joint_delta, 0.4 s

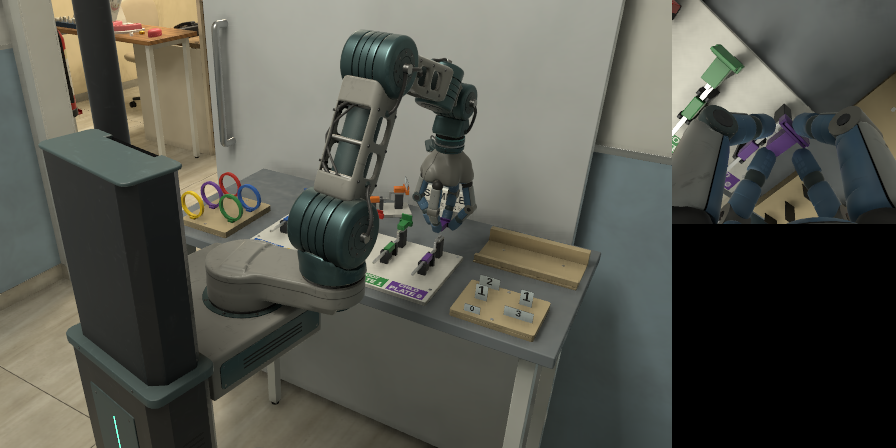R joints 69 -72 17 103 0 60 83, 497 -135 100, 0 0 -100, 17 -99 0, 30, tips 0 -24 158, 25 0 159, 0 25 158, -25 0 160. Torso joints 573. Base. Camera -541 -725 682, 68 58 -45, 65 -76 1

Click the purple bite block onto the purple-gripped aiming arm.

R497503508497501499489501i493500497m500500500r508500497 B500500500
